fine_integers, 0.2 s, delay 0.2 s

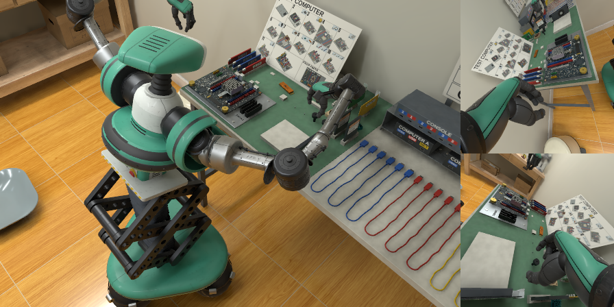R 523 -300 984, -2 14 -99, 32 94 13, 33, tips 15 14 124, 15 80 126, 6 44 74, -10 40 66, -21 39 60. L 455 364 1025, 1 0 -100, -49 87 0, 13, tips 15 -33 125, 24 -61 126, 7 -61 126, -10 -41 66, -21 -39 59. Base. Camera -416 -951 1964, 44 51 -74, 76 -65 -1
52252,-30041,98448,-4964,-30573,-2065,3283,1505,1379,12449,1510,7972,12572,609,4352,7427,-972,4026,6568,-2130,3895,5966,45499,36414,102496,-7940,30287,-27,1312,1538,-3262,12474,2402,-6086,12610,673,-6062,12554,-971,-4065,6602,-2135,-3947,5948,0,0,0

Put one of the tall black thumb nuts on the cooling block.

58353,-26765,93409,-11497,-29216,-101,2201,1498,1992,12453,1508,7169,12571,604,4336,7440,-973,4028,6538,-2076,3921,5909,45520,36439,102479,-7941,30294,-35,1373,1542,-3225,12474,2400,-6080,12606,678,-5986,12555,-972,-4064,6612,-2094,-3951,5923,18,1,-2
